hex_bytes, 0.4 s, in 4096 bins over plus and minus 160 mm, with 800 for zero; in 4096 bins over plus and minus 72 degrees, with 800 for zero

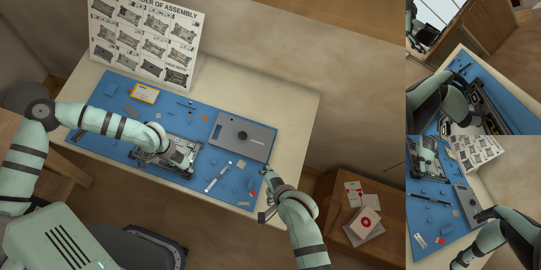R 218 872 177, 0 100 -1, -15 1 99, 81, tips 13 -10 103, 18 89 104, 3 90 105. L -40 983 260, 0 100 0, -93 0 37, 14, tips 14 -20 91, 14 -56 91, 5 -37 54. Base. Camera 996, 3 93 36, 100 -3 0

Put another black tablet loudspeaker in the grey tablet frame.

8008008008008008000008008008008008008008008008007FA7FD7A7800800800CEF8008008008007F07FD800800800800800800
